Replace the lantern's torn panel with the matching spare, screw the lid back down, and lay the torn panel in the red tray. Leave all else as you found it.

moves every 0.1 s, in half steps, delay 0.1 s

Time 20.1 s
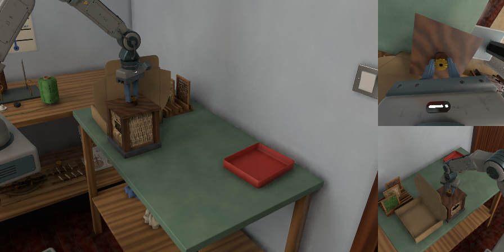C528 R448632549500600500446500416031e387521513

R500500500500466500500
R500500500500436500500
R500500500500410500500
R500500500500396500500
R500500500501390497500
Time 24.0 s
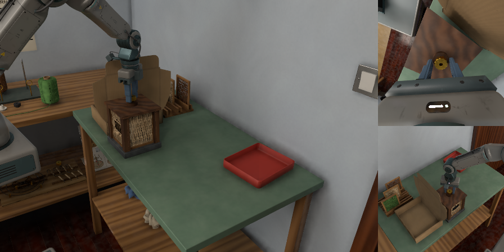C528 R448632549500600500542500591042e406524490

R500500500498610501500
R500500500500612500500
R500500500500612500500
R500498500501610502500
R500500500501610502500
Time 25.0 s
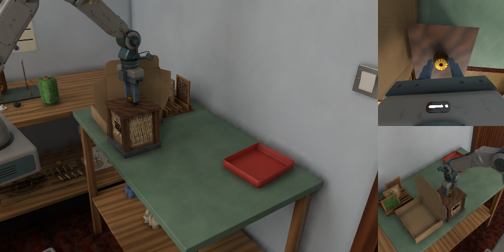C528 R448632549500600500560500420042e394520504

R500500500501612502500e486500518
R502500499499610503500
R501500497498604501500
R500500500500592500500
R498500501500564500500
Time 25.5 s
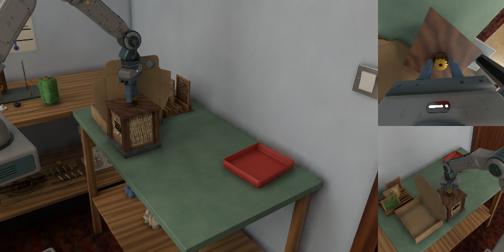C528 R448632549500600500465500406042e389521510

R500500500500530500500
R502500499
hold
R500500500500498500460
R500500500500498500460
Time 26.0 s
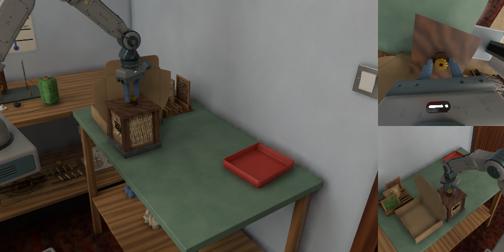C528 R448632549500600500446500416042e388521512

R500500500500500500460
hold
R500500500500482500500
R500500500500450500500
R500500500500422500500
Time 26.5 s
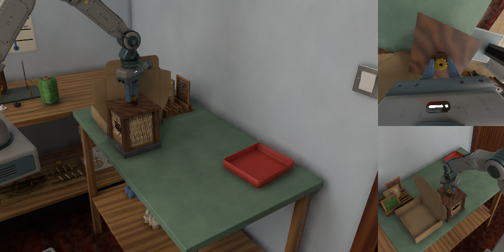C528 R448632549500600500455500411031e388521512

R500500500500402500500
R500500500502392499500
R500500500501390497500
R500500500501390497500
R499500498500388500500
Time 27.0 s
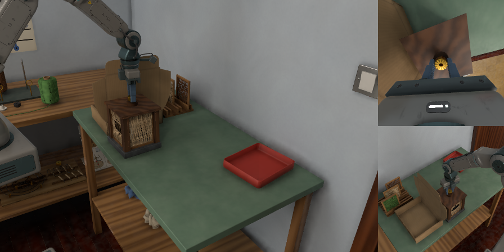C528 R448632549500600500545500411031e393520506

R499498498500388500500
R499498498499388498500
R499498498499390498500
R499498498501390497500
R499498498501388497500
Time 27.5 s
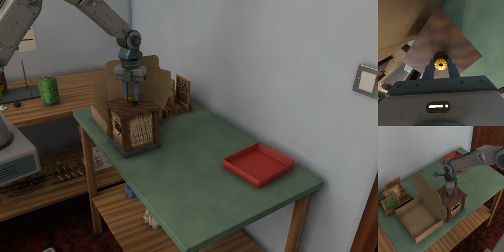C528 R448632549500600500600500493031e398521499

R499498498499388498500
R499498498499388498500
R500498500501390497500
R500498500502390499500
R500498500502388499500
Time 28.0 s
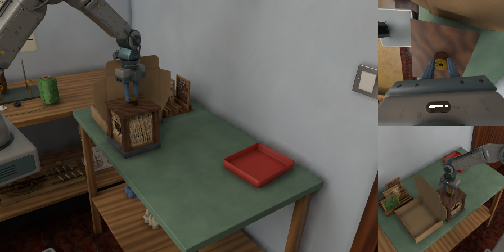C528 R448632549500600499557501582031e404523493

R500498500502396499500
R500498500502410499500
R500498500502436499500
R500498500502470499500
R500498500502492499500
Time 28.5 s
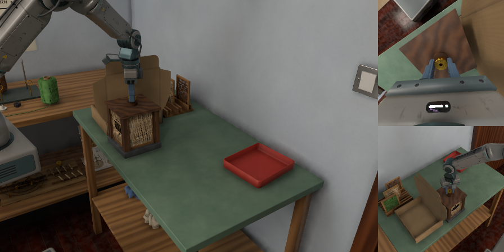C528 R448632549499600499482501598031e410526487

hold
hold
R500498500502500499511
hold
hold
hold
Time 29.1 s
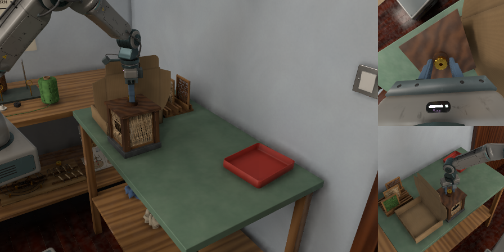C528 R448632549500600500481500598042e409526486

R500500500500518500500
R500500500500548500500
R500500500501578502500
R500500500501598502500
R500500500498608501500
